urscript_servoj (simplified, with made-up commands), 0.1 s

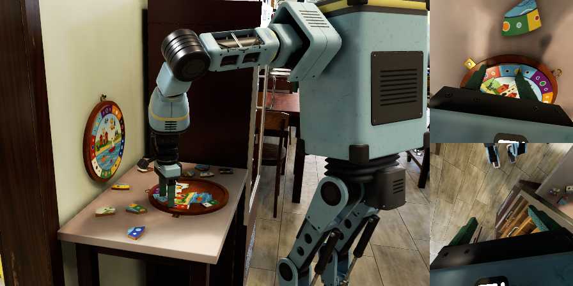R joints 156 9 -138 132 -51 37 -101, 286 -89 330, 0 0 -100, 0 100 0, 110. L joints 49 90 -93 102 74 -37 -75, 210 550 30, 0 0 -100, 100 -9 0, 63. Torso joints 505. Base. Camera -816 1038 569, 80 -52 -30, -53 -85 4
right: servoj([2.7210, 0.1509, -2.4026, 2.3008, -0.8979, 0.6535, -1.7672])
right: rq_move(0)
left: servoj([0.8537, 1.5779, -1.6177, 1.7884, 1.2841, -0.6494, -1.3072])
left: rq_move(110)
set_torso([0.505])
set_base([0.000, 0.000, 0.0000])

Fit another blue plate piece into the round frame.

left: servoj([0.8528, 1.5742, -1.6178, 1.7871, 1.2815, -0.6493, -1.3043])
left: rq_move(118)
set_base([0.000, 0.000, 0.0001])
